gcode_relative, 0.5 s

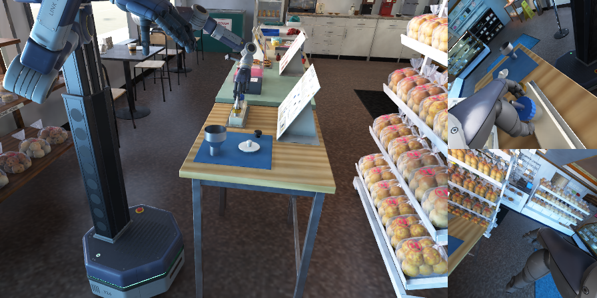R 490 -358 1323, 17 21 -96, 98 8 19, 96, tips 15 -12 123, 21 106 124, 4 106 125, -13 107 122, -28 104 102. L 422 461 941, -1 0 -100, -8 100 0, 64, tips 14 -7 124, 23 -86 125, 6 -86 125, -10 -41 64, -22 -39 58. Base. Camera 849 -998 1460, -29 83 -48, 94 34 2

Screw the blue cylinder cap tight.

T1 G91 G1 X1.0 Y-0.3 Z-0.5 A-0.1 B-0.1 C0.0 S96.0
T2 G91 G1 X1.2 Y0.0 Z-0.4 A0.1 B0.0 C0.8 S62.2
T2 M100 (ring) 0.1 1.4 1.2
